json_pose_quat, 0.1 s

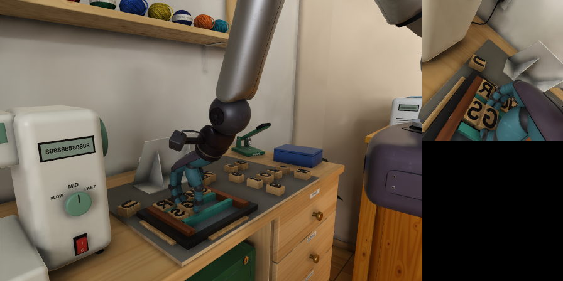R 481 173 807, 0 0 -100, 100 -2 0, 37, tips 14 19 124, 24 71 125, 6 72 125, -10 43 55, -22 42 51. Base. Camera 63 521 1062, 69 -70 -20, -72 -70 -1
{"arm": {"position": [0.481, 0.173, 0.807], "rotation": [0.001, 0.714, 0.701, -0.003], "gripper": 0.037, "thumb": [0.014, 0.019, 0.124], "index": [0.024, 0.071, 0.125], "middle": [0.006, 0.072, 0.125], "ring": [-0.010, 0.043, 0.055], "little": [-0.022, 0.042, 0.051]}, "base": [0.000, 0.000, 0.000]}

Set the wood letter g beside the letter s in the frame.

{"arm": {"position": [0.483, 0.176, 0.807], "gripper": 0.023, "thumb": [0.016, 0.031, 0.122], "index": [0.023, 0.064, 0.125], "middle": [0.006, 0.067, 0.124], "ring": [-0.010, 0.043, 0.056], "little": [-0.021, 0.041, 0.051]}}
